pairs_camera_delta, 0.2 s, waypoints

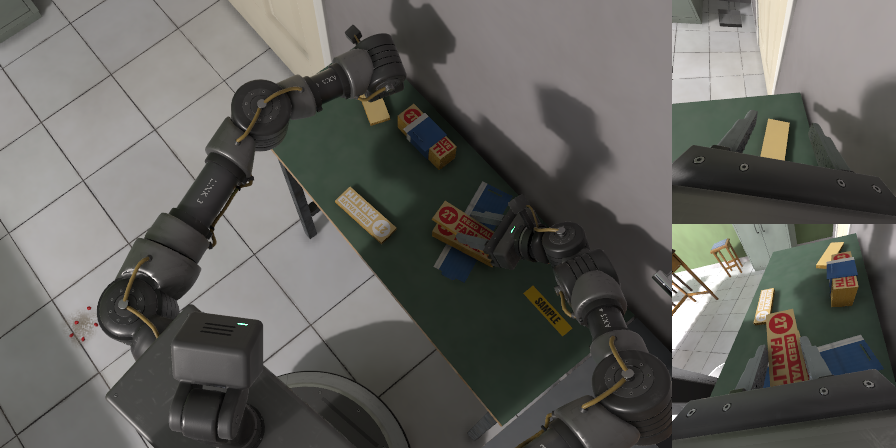R 258 7 1373, -66 -18 73, 57 -76 32, 44. L 59 -349 1533, -12 -37 92, 95 -30 0, 72. Base. Camera 1400, -9 -36 -93

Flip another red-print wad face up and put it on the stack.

R: position x=+3 y=+4 z=+15 rotation rx=+1.0 ry=+3.1 rz=-4.5 grip=-6 | L: position x=-1 y=-3 z=+4 rotation rx=+0.3 ry=-1.7 rz=+0.0 | base forward=+0 left=+0 turn_left=+0.0
